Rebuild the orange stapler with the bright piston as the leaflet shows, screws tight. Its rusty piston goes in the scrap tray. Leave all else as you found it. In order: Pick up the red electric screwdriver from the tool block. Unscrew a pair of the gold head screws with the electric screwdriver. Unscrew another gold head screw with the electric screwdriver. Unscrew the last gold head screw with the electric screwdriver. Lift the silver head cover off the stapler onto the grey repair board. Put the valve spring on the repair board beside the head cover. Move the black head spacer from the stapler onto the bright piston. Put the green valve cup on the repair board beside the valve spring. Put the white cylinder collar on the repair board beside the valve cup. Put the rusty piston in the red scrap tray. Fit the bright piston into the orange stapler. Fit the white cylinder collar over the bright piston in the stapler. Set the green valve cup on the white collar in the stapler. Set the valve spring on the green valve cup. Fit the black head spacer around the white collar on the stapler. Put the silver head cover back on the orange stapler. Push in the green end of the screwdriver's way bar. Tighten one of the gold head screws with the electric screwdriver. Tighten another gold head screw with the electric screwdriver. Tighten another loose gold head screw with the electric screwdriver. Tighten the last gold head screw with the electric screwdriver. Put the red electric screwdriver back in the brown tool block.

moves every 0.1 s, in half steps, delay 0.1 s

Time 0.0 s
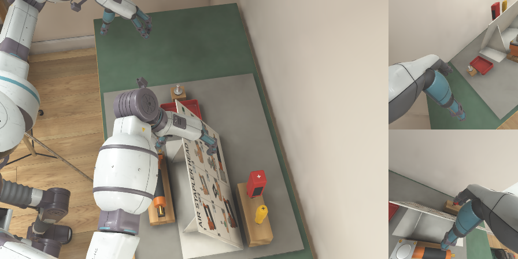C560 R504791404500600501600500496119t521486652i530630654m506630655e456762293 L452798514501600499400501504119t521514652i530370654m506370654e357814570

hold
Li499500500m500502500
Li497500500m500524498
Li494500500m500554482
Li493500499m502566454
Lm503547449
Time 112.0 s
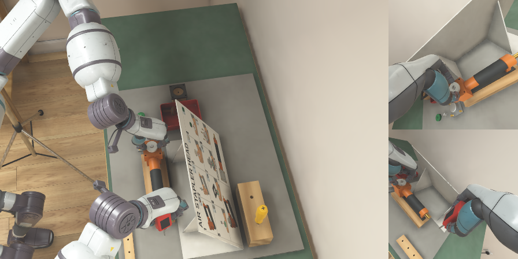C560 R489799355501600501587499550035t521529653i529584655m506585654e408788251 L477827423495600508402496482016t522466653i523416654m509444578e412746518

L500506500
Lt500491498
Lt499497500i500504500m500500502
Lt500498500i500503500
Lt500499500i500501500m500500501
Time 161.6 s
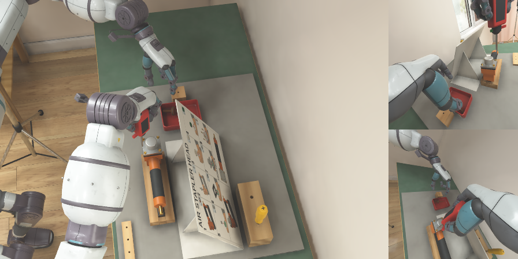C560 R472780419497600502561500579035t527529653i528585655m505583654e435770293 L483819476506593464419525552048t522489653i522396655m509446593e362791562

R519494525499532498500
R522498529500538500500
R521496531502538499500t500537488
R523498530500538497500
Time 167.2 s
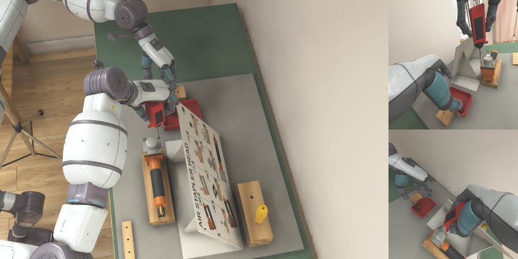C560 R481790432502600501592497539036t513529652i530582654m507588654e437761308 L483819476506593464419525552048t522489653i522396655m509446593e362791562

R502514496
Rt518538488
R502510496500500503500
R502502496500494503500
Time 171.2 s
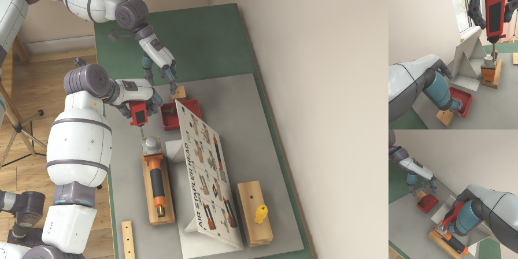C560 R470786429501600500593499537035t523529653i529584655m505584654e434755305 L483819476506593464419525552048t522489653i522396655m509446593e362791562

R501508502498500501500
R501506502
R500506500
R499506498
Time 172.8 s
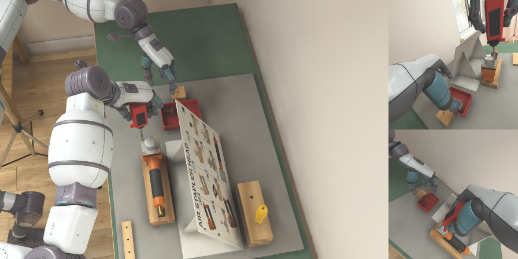C560 R470788429501600500593499537035t520529653i529584654m505585653e435757305 L483819476506593464419525552048t522489653i522396655m509446593e362791562

hold
R503518500
hold
R503518500
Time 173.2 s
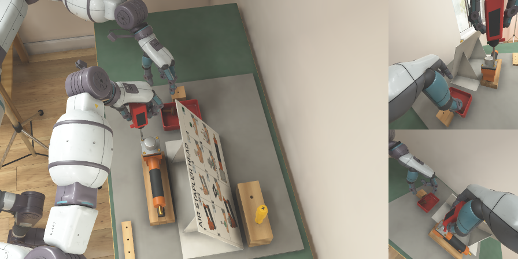C560 R470789429501600500593499537035t520529653i529584654m505585653e435757305 L483819476506593464419525552048t522489653i522396655m509446593e362791562

hold
R502520499
hold
Rt505538487i500475492m501487496
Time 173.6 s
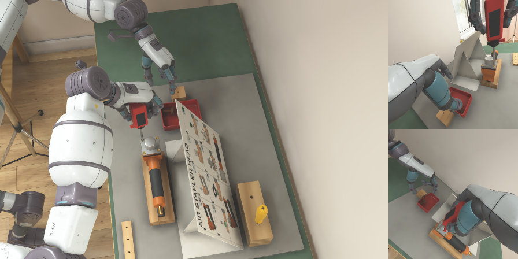C560 R469789429501600500593499537035t520529653i529584654m505585653e435757305 L483819476506593464419525552048t522489653i522396655m509446593e362791562

hold
hold
hold
R503518500
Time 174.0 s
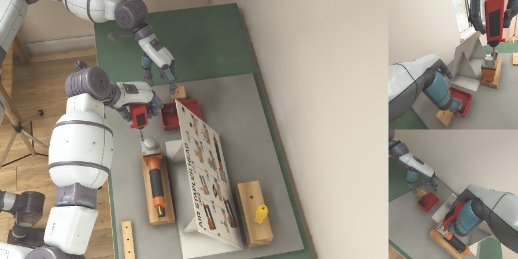C560 R470789429501600500593499537035t521529653i529584654m506585654e435757305 L483819476506593464419525552048t522489653i522396655m509446593e362791562

hold
hold
hold
hold
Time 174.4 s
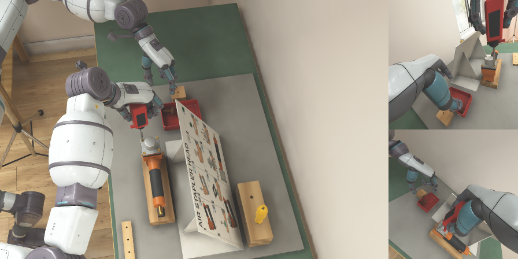C560 R470789429501600500593499537035t521529653i529584654m506585654e435757305 L483819476506593464419525552048t522489653i522396655m509446593e362791562

hold
hold
hold
Rt514538488i500479493
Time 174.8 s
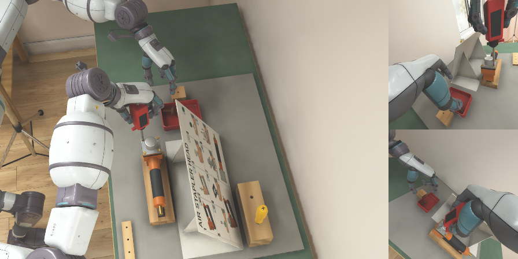C560 R470790429501600500592499539035t510528652i530580654m507588654e435758305 L483819476506593464419525552048t522489653i522396655m509446593e362791562

Rt518539488i500481493m499484495
hold
Rt521539488i499482494
hold
Rt522540488i498482494
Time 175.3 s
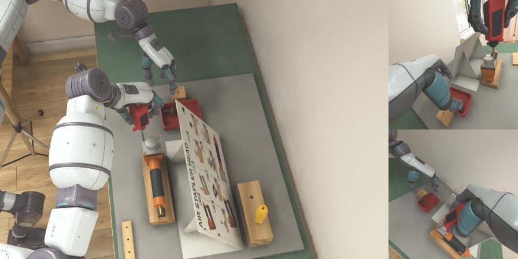C560 R470790429502600500592498540035t510528652i531579653m507588654e435758305 L483819476506593464419525552048t522489653i522396655m509446593e362791562

R500506500498498501500t523540488
R500498500498488501500e498500494
R500494500498480501500
R498490501500476500500
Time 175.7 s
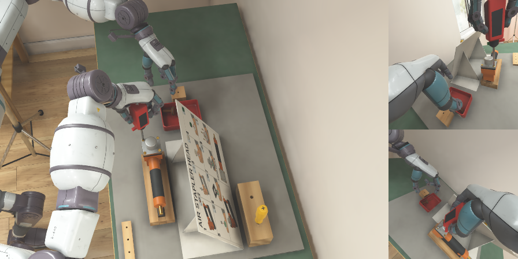C560 R470789429501600499587499549036t517527653i530582654m506586654e435759303 L483819476506593464419525552048t522489653i522396655m509446593e362791562

R497490502501476502500
R497490502501476502500t515540486i499478492m500487496
R498490501500476500500
R498490501500474500500t510539486i500476492
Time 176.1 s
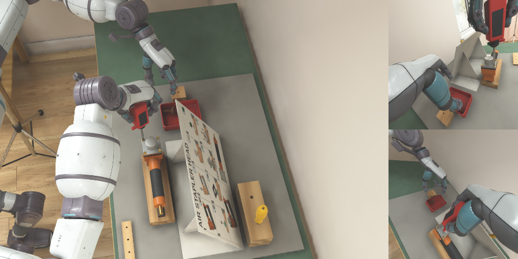C560 R470789429501600500575500566035t525528653i529584655m505584654e436764301 L483819476506593464419525552048t522489653i522396655m509446593e362791562

R497490500500476500500e502514493
R496490501501476502500t505538487m501490496e501512492
R496490501501476502500t502538487i500474491
R497496500500478500500
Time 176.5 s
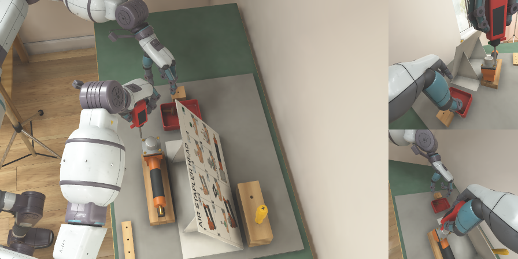C560 R469787430501600500562499579034t530529653i529585655m505582654e437768300 L483819476506593464419525552048t522489653i522396655m509446593e362791562

R502500499500486500500t499538487
hold
Rt498538487
hold
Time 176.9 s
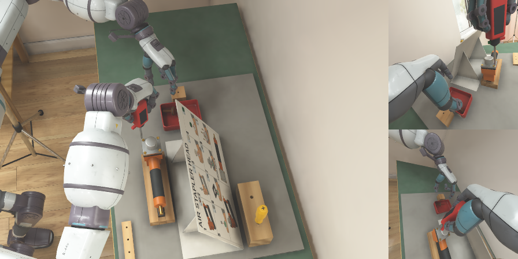C560 R470788429501600500556499583034t528529653i528585655m505582654e437769299 L483819476506593464419525552048t522489653i522396655m509446593e362791562

hold
Rt499537487
R500486500
R498464501500498500500
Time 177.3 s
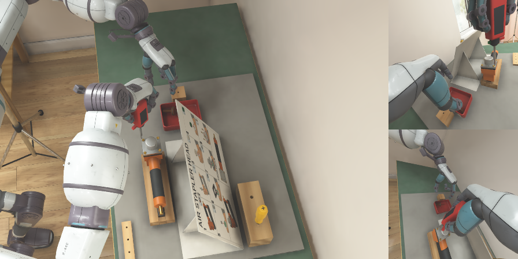C560 R470787429501600500557500582035t525529653i528585655m505584654e437769300 L483819476506593464419525552048t522489653i522396655m509446593e362791562

R502454499500502500500
R510462493500512500500t499537488m501489496
R518478487500522500500e489474496
R525490481500530500500e486470491
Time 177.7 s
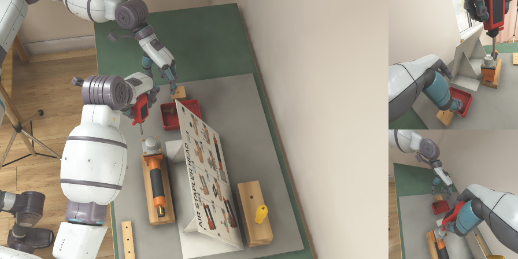C560 R471780429501600500561499579035t524529653i528585655m505584654e437766301 L483819476506593464419525552048t522489653i522396655m509446593e362791562

R530496480500536500500
R530496480499538498500
R530500480499538498500
R530498480499538498500
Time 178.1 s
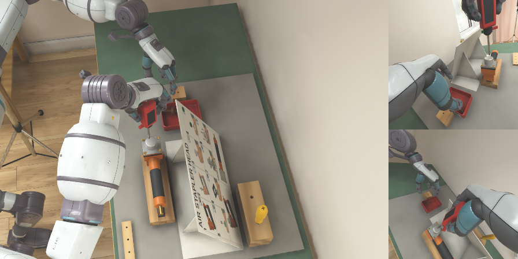C560 R478779424500600500582500558035t522528653i529584654m506585654e434759300 L483819476506593464419525552048t522489653i522396655m509446593e362791562

R529502478499536498500
R524506482499530498500
R516518488499520498500t501538487i501475492m501487495e497494500
R508530497500510500500e499502496
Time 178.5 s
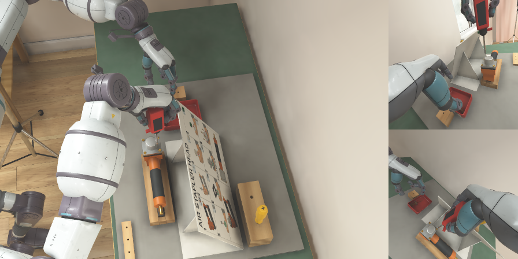C560 R483781420500600500592500540035t522528653i529584654m506585654e433757300 L483819476506593464419525552048t522489653i522396655m509446593e362791562

R502530499
hold
hold
R498496501
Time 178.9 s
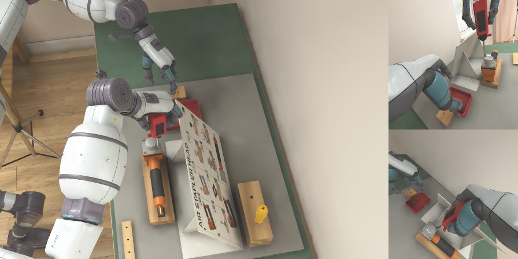C560 R484786420500600500593500537036t521529653i530584655m506585654e433758299 L483819476506593464419525552048t522489653i522396655m509446593e362791562

hold
hold
R500500500499500498500
R497502500499500496500
R496502501498500494500
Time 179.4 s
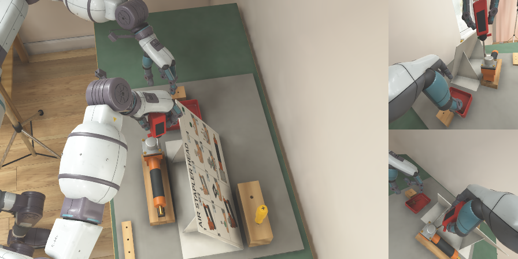C560 R484786420501600499593499537036t521529653i531584655m506586654e433758299 L483819476506593464419525552048t522489653i522396655m509446593e362791562

R497502500
R497502500
R500504500
R500506500
